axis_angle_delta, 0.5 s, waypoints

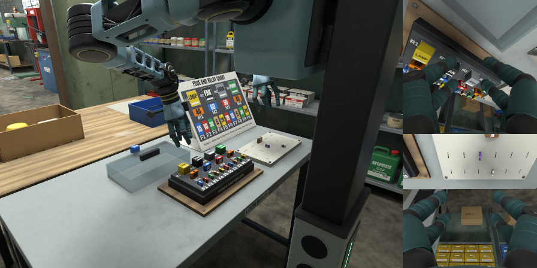R 241 -300 202, -35 1 -94, 0 -100 -1, 59, tips 19 -37 131, 19 38 131, -19 38 131, -19 -38 131. L 371 28 132, -23 -16 -96, 62 -78 -2, 34, tips 19 25 131, 19 -25 131, -19 -25 131, -19 24 131. Base. Camera -220 600 491, 62 -69 -38, -74 -67 0

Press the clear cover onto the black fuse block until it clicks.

right position: 0.0 0.0 0.0; gripper: 5.9; thumb: 0.0 0.0 0.0; index: 0.0 0.0 0.0; middle: 0.0 0.0 0.0; ring: 0.0 0.0 0.0
left position: 4.8 3.4 0.0; rotation: 0.25 -0.20 0.95 35.0; index: 0.0 0.0 0.0; middle: 0.0 0.0 -0.1; ring: 0.0 0.0 -0.1
base: 0.0 0.0 0.0
